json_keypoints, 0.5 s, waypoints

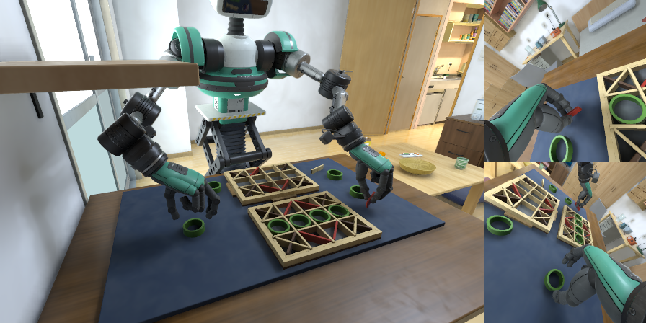R 565 -349 63, 1 2 -100, 34 94 2, 59, tips 15 10 124, 24 83 125, 7 84 125, -10 40 66, -22 39 60. L 681 98 47, 11 4 -99, -93 -34 -12, 0, tips 15 -39 124, 24 -54 125, 7 -53 126, -10 -40 64, -21 -40 58. Base. Camera 1019 -441 384, -83 40 -40, 44 90 -1
{"right": {"points": [564.0, -351.5, 182.8, 551.7, -385.7, 61.9, 578.6, -311.8, 63.8], "thumb": [14.6, 9.9, 124.3], "index": [23.7, 83.2, 125.4], "middle": [6.6, 83.9, 125.1], "ring": [-9.7, 40.2, 66.0], "little": [-21.6, 38.8, 59.7]}, "left": {"points": [667.4, 93.3, 166.3, 671.7, 94.4, 46.0, 690.4, 101.1, 48.4], "thumb": [15.4, -38.7, 124.3], "index": [23.7, -54.3, 125.4], "middle": [6.7, -53.1, 125.7], "ring": [-10.0, -40.0, 63.7], "little": [-21.1, -39.7, 57.8]}, "base": [0.0, 0.0, 0.000]}

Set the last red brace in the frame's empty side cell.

{"right": {"points": [563.8, -351.6, 182.8, 551.4, -386.1, 61.9, 578.5, -311.7, 63.9], "thumb": [14.7, 9.7, 124.3], "middle": [6.6, 84.0, 125.0], "ring": [-9.8, 40.3, 65.8], "little": [-21.0, 38.7, 59.7]}, "left": {"points": [604.7, 70.5, 194.8, 608.7, 68.5, 74.5, 629.1, 69.9, 76.9], "thumb": [17.2, -58.0, 116.5], "index": [21.5, -45.2, 121.4], "middle": [5.7, -42.1, 119.7], "ring": [-10.0, -40.1, 59.2], "little": [-21.0, -40.0, 54.3]}, "base": [-0.1, -0.1, 0.000]}
